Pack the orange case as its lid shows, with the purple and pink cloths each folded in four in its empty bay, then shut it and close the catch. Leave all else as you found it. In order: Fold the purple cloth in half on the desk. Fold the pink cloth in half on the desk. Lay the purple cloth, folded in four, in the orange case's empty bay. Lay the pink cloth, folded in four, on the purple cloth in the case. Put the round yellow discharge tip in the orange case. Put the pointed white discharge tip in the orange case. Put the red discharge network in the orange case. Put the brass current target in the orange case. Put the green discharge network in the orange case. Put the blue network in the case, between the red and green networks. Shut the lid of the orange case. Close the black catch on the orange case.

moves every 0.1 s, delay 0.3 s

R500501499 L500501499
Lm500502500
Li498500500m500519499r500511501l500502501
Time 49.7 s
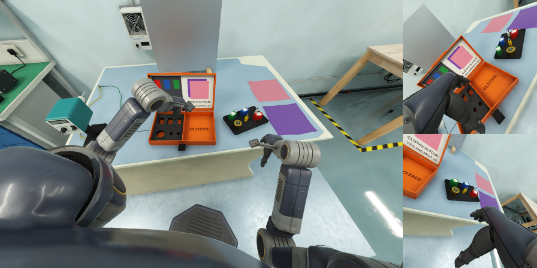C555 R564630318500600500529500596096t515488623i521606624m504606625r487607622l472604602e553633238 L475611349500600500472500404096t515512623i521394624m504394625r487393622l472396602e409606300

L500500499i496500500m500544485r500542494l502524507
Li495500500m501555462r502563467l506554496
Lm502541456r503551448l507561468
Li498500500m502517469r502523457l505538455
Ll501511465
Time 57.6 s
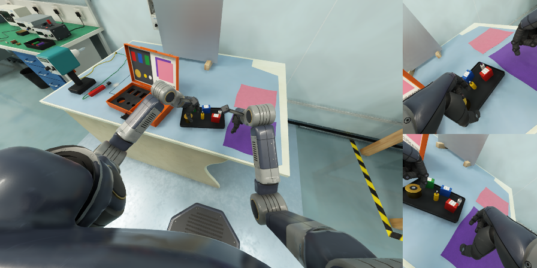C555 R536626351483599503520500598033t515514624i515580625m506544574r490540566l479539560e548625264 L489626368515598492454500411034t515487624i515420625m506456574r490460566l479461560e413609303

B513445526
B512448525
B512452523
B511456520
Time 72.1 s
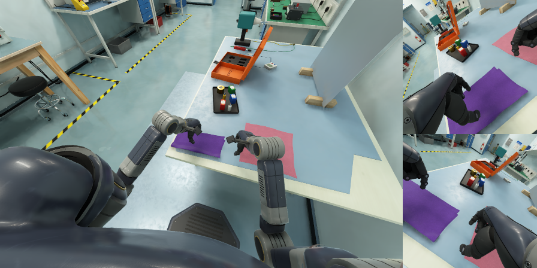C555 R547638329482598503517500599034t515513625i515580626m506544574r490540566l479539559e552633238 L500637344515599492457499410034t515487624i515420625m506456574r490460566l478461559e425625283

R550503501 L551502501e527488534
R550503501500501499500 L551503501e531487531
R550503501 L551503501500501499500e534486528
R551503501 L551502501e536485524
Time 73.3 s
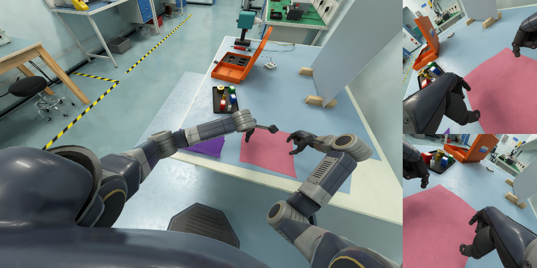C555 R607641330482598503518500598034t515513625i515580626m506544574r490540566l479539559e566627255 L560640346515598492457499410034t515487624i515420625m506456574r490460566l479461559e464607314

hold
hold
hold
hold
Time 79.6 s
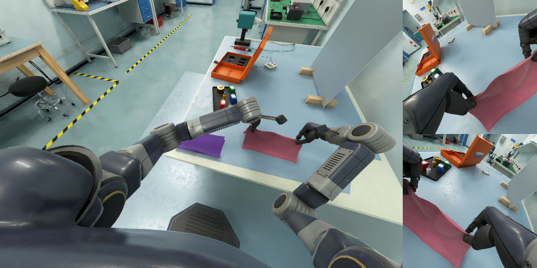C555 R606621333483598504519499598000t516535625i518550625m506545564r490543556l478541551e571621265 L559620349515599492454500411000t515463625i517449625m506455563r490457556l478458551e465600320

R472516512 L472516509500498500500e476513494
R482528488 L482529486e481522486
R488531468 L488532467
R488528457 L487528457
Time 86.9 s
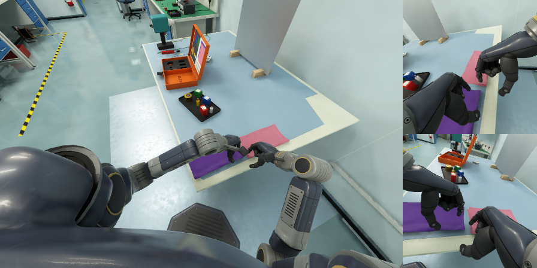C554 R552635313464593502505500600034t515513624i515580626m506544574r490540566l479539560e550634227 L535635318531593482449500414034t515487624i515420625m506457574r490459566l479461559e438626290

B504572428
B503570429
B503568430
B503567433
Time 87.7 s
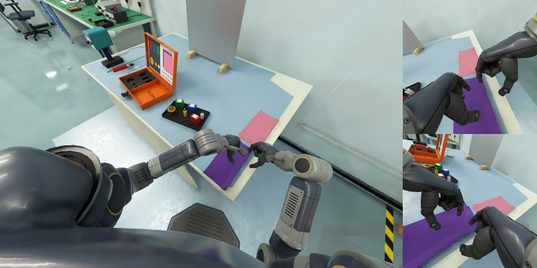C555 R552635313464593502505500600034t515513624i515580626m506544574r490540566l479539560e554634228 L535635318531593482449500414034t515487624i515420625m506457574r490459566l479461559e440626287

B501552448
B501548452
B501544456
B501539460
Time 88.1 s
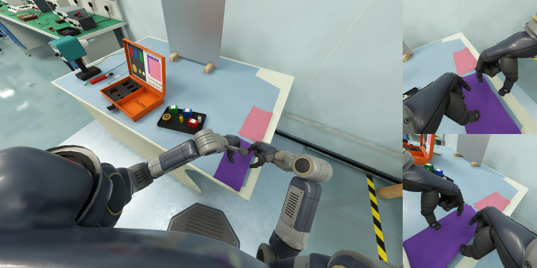C555 R552635313464593502505500600034t515513624i515580626m506544574r490540566l479539560e550634227 L535635318531593482449500414034t515487624i515420625m506457574r490459566l479461559e438626289

B501534465
B501530470
B500525475
B500520480
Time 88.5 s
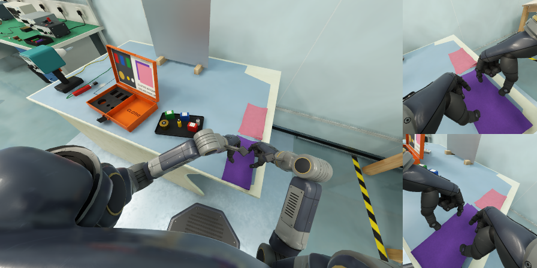C555 R552635313464593502505500600034t515513624i515580626m506544574r490540566l479539560e551634227 L535635318531593482449500414034t515487624i515420625m506457574r490459566l479461559e439626289

B500514486
B500509491
hold
hold
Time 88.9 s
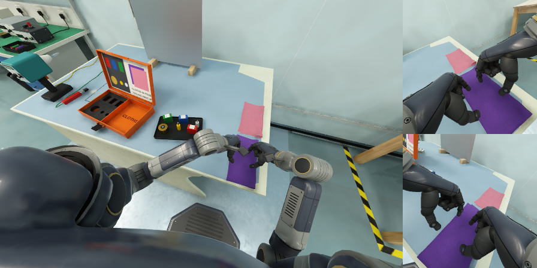C555 R552635313464593502505500600034t515513624i515580626m506544574r490540566l479539560e551634227 L535635318531593482449500414034t515487624i515420625m506457574r490459566l479461559e439626289

hold
R507511506500499500500 L506511506500499500500
R513521513500498500500 L512520513500498500500
R515524516500498500500 L515524515
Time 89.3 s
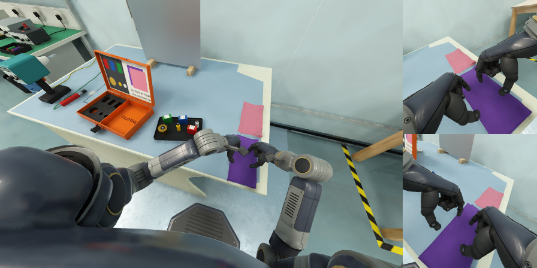C555 R552636313464593502505500600034t515513624i515580626m506544574r490540566l479539560e550634227 L536636318531593482449500414034t515487624i515420625m506457574r490459566l479461559e438626290

R514524515 L514523514501498500500
R509522509501499500500 L508521508
R503519502 L503519502
R500514499 L500514499500500500500
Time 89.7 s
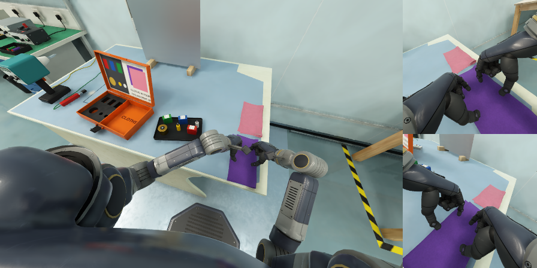C555 R557645319464593500502500600034t515513624i515580626m506544574r490540566l479539560e551634230 L541645324531593482451500413034t515487624i515420625m506457574r490459566l479461559e441626291

R499508499 L499508499
R499504499 L499504500
hold
hold
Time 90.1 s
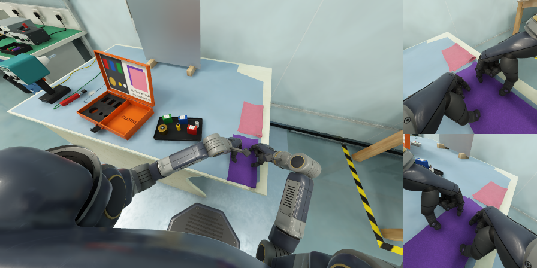C555 R558650320464593501502499600034t515513624i515580626m506544574r490540566l479539560e551634229 L542650324531593483452500413034t515487624i515420625m506457574r490459566l479461559e441627289

Rt500504500i500496500 L500503499t499496500i500504500
R499503499t500505500i500495500 Lt499495500i500505500
Ri500495500
Rt500505500i500494500 Lt499495500i500504500
Ri500494500 Li500504500
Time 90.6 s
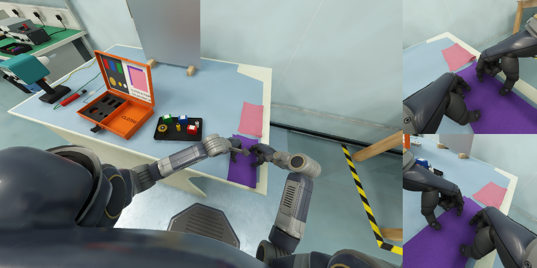C555 R559650320464593501502499600033t515513624i515579626m506544574r490540566l479539560e551634229 L542651325531593483452500413032t516486624i515421625m506457574r490459566l479461559e441627289

Rt500504500i500494500 Lt499496500i500504500
Rt500504500i500494500 Lt499495500i500504500
Rt499504500i499493500 Li500504500
Rt499505500i499493499 Lt499495500i500504500
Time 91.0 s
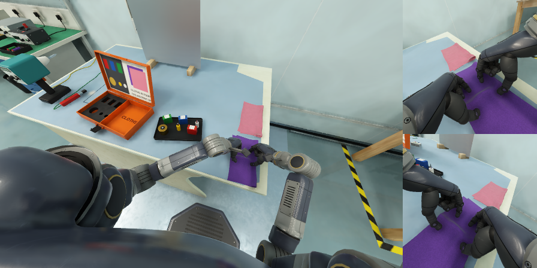C555 R558650320464593501502499600026t516518624i515573626m506544574r490540566l479539560e551634229 L542651324531593482451500413027t516483625i515426625m506457574r490459566l479461559e441627289

Rt499505500i500492499 Lt499495500i500504500
Rt499505500i500492500 Lt499494500i500505500
Rt499505500 Lt498494499
R500503499t499506500i501494500 Lt498494499i499505500
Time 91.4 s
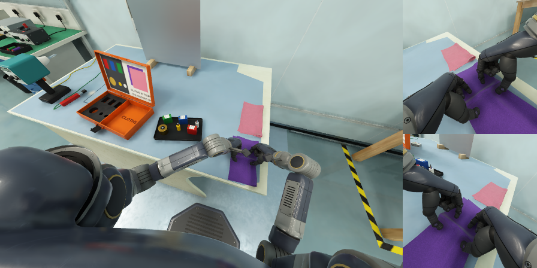C555 R558650320464593501502499600018t516522625i515566626m506544574r490540566l479539560e551634229 L542650324531593482451500413022t517480625i515430625m506457574r490459566l479461559e441627289

Rt499506499i501492499 Lt498494500i499505500
Rt500506499i501492499 Lt499496500i500506500
Rt499505500i500493500 L499504500t499496500i500506500
Rt499504500i500494500 Lt499494500i501506500
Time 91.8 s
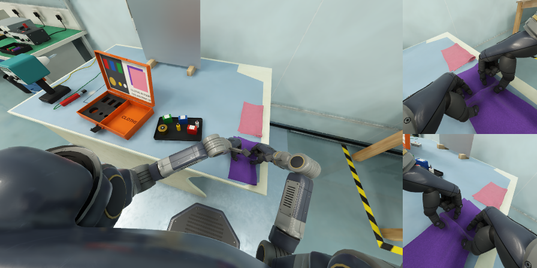C555 R558650320464593501502499600011t516526625i516561626m506544574r490540566l479539560e551634229 L542650324532593483451500413015t516475624i515434626m506457574r490459566l479461559e441627288

Rt499504500i501493499 Li501507500
Rt499505500i501493498 Lt499495500i501507500
Rt499505500 Lt499494499i501507499
Rt499506500 Lt498494500i500507499
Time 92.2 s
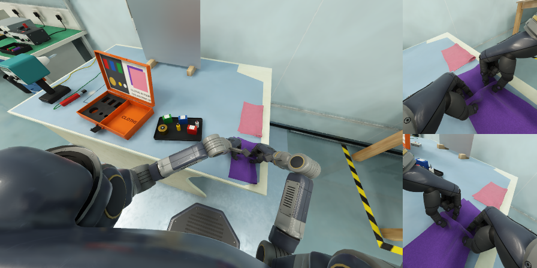C555 R558650320464593501502499600002t516531624i516553626m506544574r490540566l479539560e551634229 L542650325532593483451500413007t516470625i516441626m506457574r490459566l479461559e441627288

Rt499508498i501492497 Lt498494500i500506499
Rt500515495i502486494m500500497r500500497l500500497 Lt498494500
Rt501520492i504480491l501500497 Lt498496499i500502500
Rm500500497r500500497 Lt499488496i502509497m500500499r500500499l500500499
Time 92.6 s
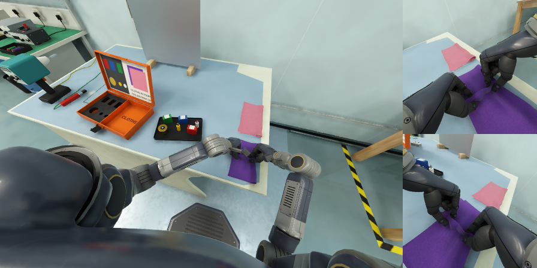C554 R558650320464593501502499600000t516533625i517550625m506544574r490540566l479539560e551634229 L542650325532593483451500413000t517466625i516448626m506457574r490459566l479461559e441627289

R499502499i499483492m500500497r500500497l501501497 L500503500t500481494i503516494m500500497r500500497l500500497
R500498499m500500497 L500498500t500478492i504520491l501500497e499498505
R500492499m500500497r500500497l500500498 L500491500m500500497r500500497e500496509
R500479499m500500497r500501497l500500498 L500478499m500500497r500500497l501499497e502493514
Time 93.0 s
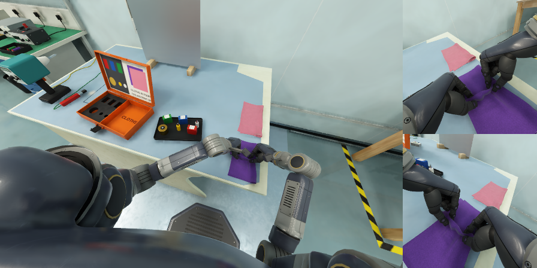C554 R558650320464593501502499600000t515533625i517547624m506544570r490540562l479540556e551634229 L542650325531593483451500413000t517464625i517449626m506457573r490459565l479461558e441627289

R500468499m500500497l500500498 L499467499m500500497e504490519
R500464499m500500497r500501498l500501498 L499464499m500500497r499500497e506489522
R500468499t502521493m500500497r500501498l500501498 L500468499m500500497r499500497l500500498e507489521
R500482499m500501498 L500481499m500500497l500500498
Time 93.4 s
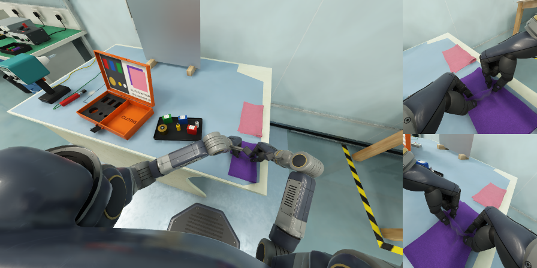C555 R558643320464593501502500600000t515533625i517547624m506544567r490541559l479540554e552634232 L542644324531593483452500412000t517463625i517448626m506457569r491460561l479460555e442624294

R500495500m500501498r500501499l500501499 Lm500500497r500499497
Rr499501499 Ll500499499
R500501499 Lm500499498l500499499
R500497499r500501499 L500498500r500499499
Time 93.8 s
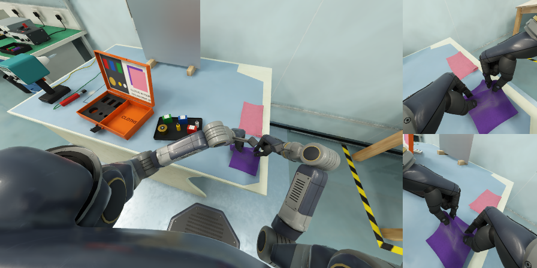C555 R558632320464593501502500600000t514533625i517547624m506545563r490542557l478541551e554633238 L542632324531593483452500412000t517463625i517448626m507457565r490460558l479460552e443621300

R500478500 L499479500m500499499r500499499l500499499
R498458501 L497459500
R490453503499501500500 L489453502500501500500r500499499e505479527
R479457506499502500500 L479457506500503500500e495480522
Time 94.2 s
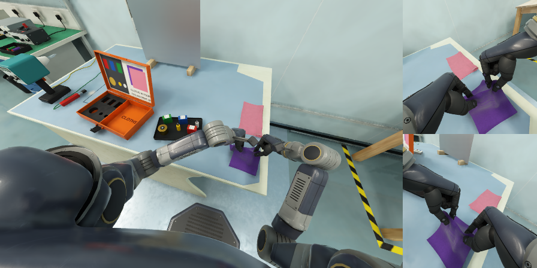C555 R558628320464593501502499600000t514533625i517547624m506545563r490543556l478542551e555633241 L542628324531593483452500412000t517463625i517448626m507455563r490458556l478459551e445620302

R465468509500503500500 L466468511500504500500e483489510
R456480512500505500500 L456480514500505500500e473497499
R451486513500505500500 L452487516500505500500e469500493
R451488513500505500500 L452489517500505500500e470500491
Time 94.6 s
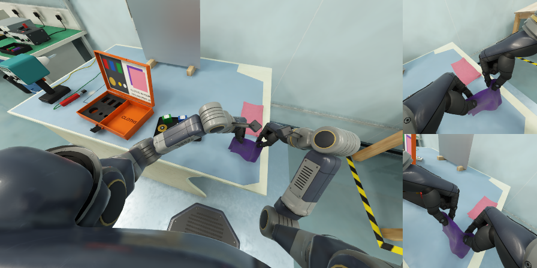C555 R549610323464593502505500600000t514533625i517547624m506545563r490543556l478542551e558628257 L533610327531593482449500414000t517463625i517448626m507455563r490457556l478458551e442613310

R451490513501505500500 L452489517500505500500e472499490
R451490514501505500500 L452489517500506500500e474497491
R451489513500505500500 L452490517500506501500e476495492
R454490512500505500500 L456491516500505501500e479494494
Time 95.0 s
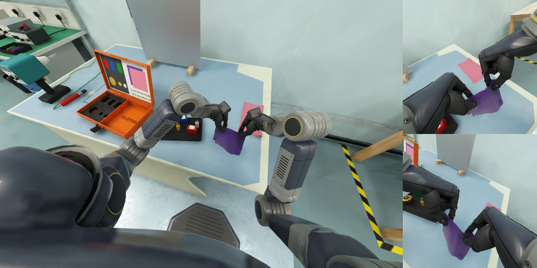C555 R528604329465593504513500599000t514533625i517547624m506545563r490543556l478542551e552625265 L512604335530593480442501418000t517463625i517448626m507455563r490457556l478458551e429613306

R472494507 L473494509
R491499501 L491498502500501500500
hold
L502501499
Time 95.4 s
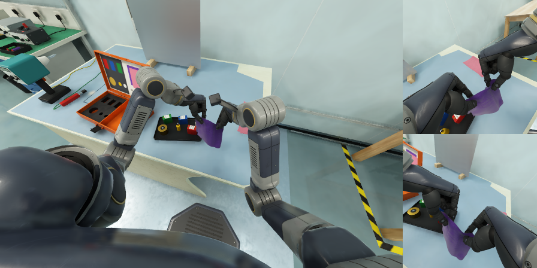C555 R511600335465594506519500598000t514533625i517547624m506545563r490543556l478542551e546620272 L495600341528593478437500422000t517463625i517448626m507455563r490457556l478458551e421611303

hold
hold
hold
hold
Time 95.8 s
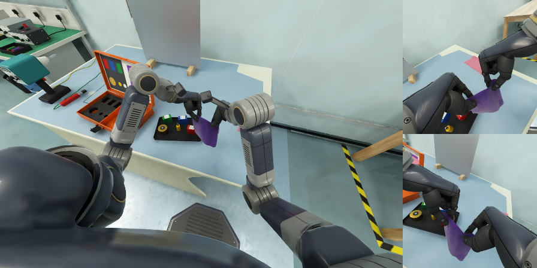C555 R510600335465593507519500598000t514533625i517547624m506545563r490543556l478542551e545620272 L494600341528593477437500423000t517463625i517448626m507455563r490457556l478458551e421611303

hold
hold
hold
hold
